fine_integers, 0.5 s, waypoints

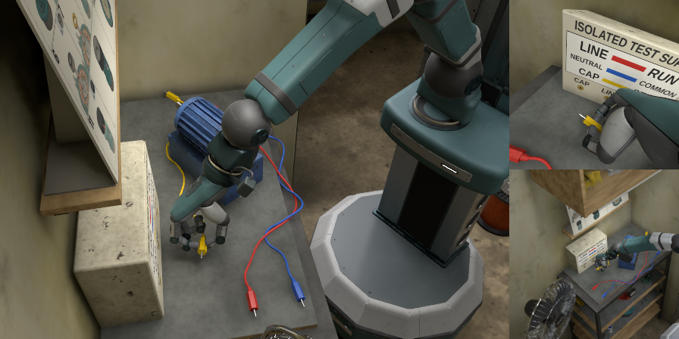R 692 -40 40, 9 39 -92, 77 -62 -18, 0, tips 18 35 105, 19 57 108, 6 45 63. Base. Camera 948 383 781, -44 -50 -74, -75 66 0
69238,-3957,4048,-25437,-11638,-3571,40,1829,3524,10540,1854,5658,10755,648,4471,6310,0,0,0

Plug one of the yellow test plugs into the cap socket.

69770,-2750,4158,-25364,-6719,-4630,0,2172,6034,8842,2468,3237,8877,645,4460,6343,-5,0,4
